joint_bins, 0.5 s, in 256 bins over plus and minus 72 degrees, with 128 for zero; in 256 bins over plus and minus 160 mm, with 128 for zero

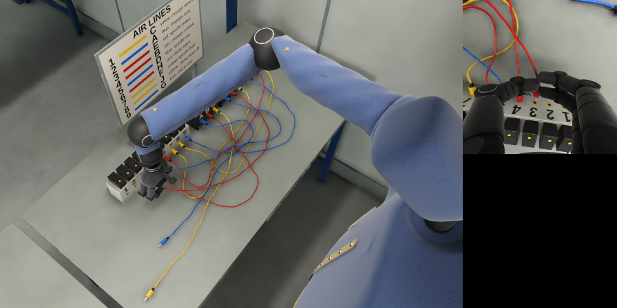R joints 83 15 -107 85 -70 -12 62, 800 21 917, 11 -3 -99, -14 99 -5, 0, tips 0 -12 158, 15 5 160, -15 10 160. Torso joints 897. Base. Camera 125 410 2230, 36 -42 -83, -76 -65 0

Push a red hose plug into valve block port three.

126 126 127 119 131 129 123 0 128 128 128 128 128 128 128 128 128 128 128 128 128
